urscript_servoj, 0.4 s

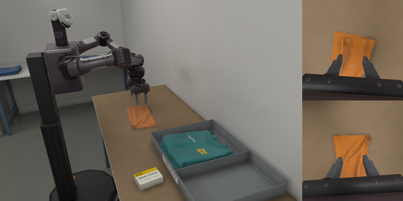R joints 104 29 -114 97 -71 9 67, 489 -126 981, 0 0 -100, -100 0 0, 49. L joints 103 26 -124 90 -61 11 65, 516 148 933, 0 0 -100, 100 4 0, 48. Torso joints 797. Base. Camera 107 -1569 1645, 27 87 -40, 95 -32 -5
servoj([1.8089, 0.5116, -1.9930, 1.7014, -1.2428, 0.1619, 1.1748]) # right
rq_move(142) # right
servoj([1.7918, 0.4592, -2.1691, 1.5642, -1.0709, 0.2005, 1.1387]) # left
rq_move(143) # left
set_torso([0.797])
set_base([0.000, 0.000, 0.0000])

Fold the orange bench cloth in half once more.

servoj([1.8092, 0.5117, -1.9927, 1.7023, -1.2431, 0.1619, 1.1754]) # right
servoj([1.6677, 0.4054, -2.2070, 1.4209, -0.9832, 0.1698, 1.0404]) # left
rq_move(168) # left
set_base([0.000, 0.000, 0.0003])
